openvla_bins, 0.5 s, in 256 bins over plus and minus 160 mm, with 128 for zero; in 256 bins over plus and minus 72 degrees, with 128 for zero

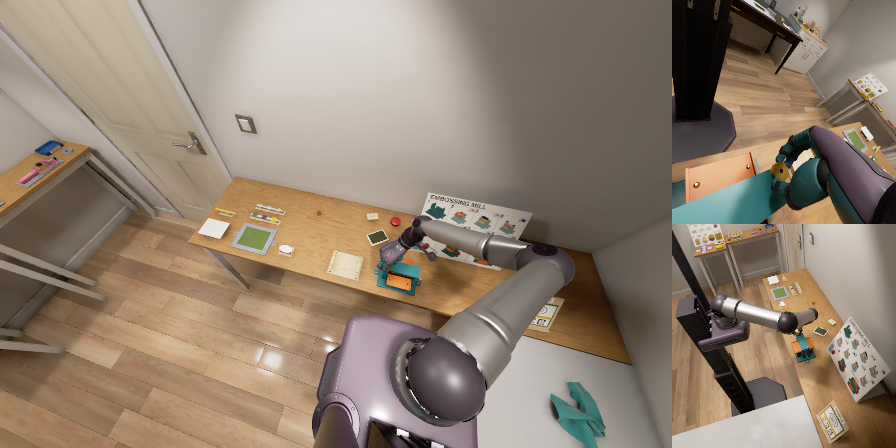R 218 176 952, 1 55 83, -89 39 -24, 20, tips 15 29 124, 23 64 125, 6 65 125, -10 42 56, -22 42 51. Base. Camera 1824, 0 -55 -83

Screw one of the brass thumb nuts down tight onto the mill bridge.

127 129 128 128 182 210 14 128 128 128 128 128 128 128 128 128 128 128 128 128 128 128 128 128 128
